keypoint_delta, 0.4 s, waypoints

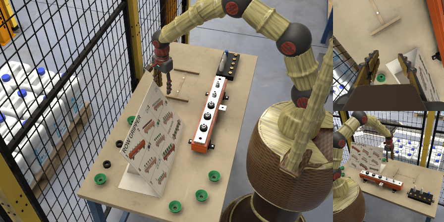R -41 1162 1274, 1 100 0, 72 -1 -69, 55. Base. Camera 2136, -2 72 69, 100 2 0

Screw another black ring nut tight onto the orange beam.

R397528495476499474520501529
